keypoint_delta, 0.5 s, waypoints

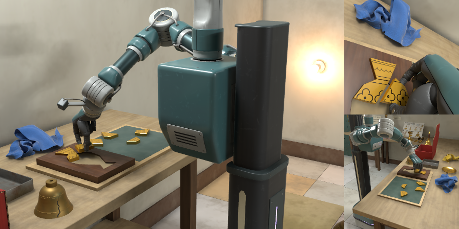R -287 507 1359, 0 100 0, -55 -1 84, 22, tips 15 22 124, 15 72 125, 6 45 62, -10 42 56, -22 42 51. Base. Camera 571, 0 29 96, 100 1 0

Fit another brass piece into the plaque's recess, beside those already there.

R499505499493501511508501485t501511498i501489498m500499501r500500500l501499501
